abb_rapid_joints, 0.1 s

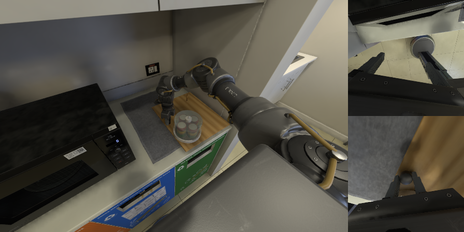R joints 89 24 -124 64 -58 13 -86, 618 -307 950, -1 0 -100, 65 -76 0, 33. L joints 155 49 -123 135 -77 42 149, 351 330 1320, 0 0 -100, -34 -94 0, 110. Torso joints 887. Base. Head -32 46. Camera 119 -42 1584, 59 -37 -72, -53 -85 0
T_ROB_R: MoveAbsJ [88.6,23.9,-123.7,64.2,-58.4,13.1,-86.3], vmax, fine, tool0;
T_ROB_R: g_MoveTo 32.8;
T_ROB_L: MoveAbsJ [154.8,49.4,-122.7,135.1,-76.6,41.5,148.7], vmax, fine, tool0;
T_ROB_L: g_MoveTo 110.0;
Set_torso [887.3];
Set_base [0.0,0.0,0.0];
Set_head [-31.9,46.0];

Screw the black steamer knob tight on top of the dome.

T_ROB_R: MoveAbsJ [89.7,24.4,-123.4,65.4,-59.2,13.2,-86.0], vmax, fine, tool0;
T_ROB_R: g_MoveTo 1.5;
T_ROB_L: MoveAbsJ [154.8,49.4,-122.7,135.2,-76.6,41.6,148.7], vmax, fine, tool0;
